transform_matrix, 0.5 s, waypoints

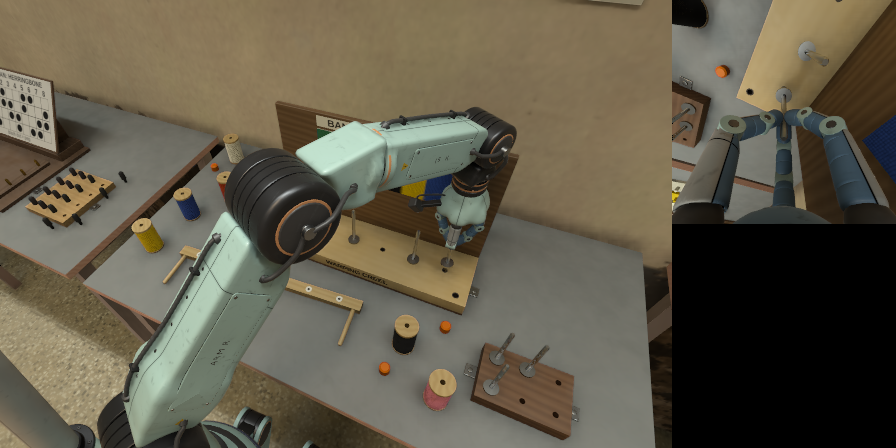R 498 -284 144, 1 -1 -100, 100 -1 1, 3, tips 0 -10 145, 8 4 145, -8 4 145. Base. Camera -34 -297 753, 59 31 -75, 42 -90 -4
matrix: 0.010 1.000 0.005 0.498 1.000 -0.009 -0.013 -0.284 -0.013 0.005 -1.000 0.144; gripper: 0.003; thumb: 0.000 -0.010 0.145; index: 0.008 0.004 0.145; middle: -0.008 0.004 0.145
base: 0.000 0.000 0.000

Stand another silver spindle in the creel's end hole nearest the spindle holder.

matrix: 0.009 1.000 0.005 0.498 1.000 -0.009 -0.013 -0.284 -0.013 0.005 -1.000 0.131; gripper: 0.000; thumb: 0.000 -0.002 0.140; index: -0.003 -0.001 0.138; middle: 0.004 -0.002 0.137
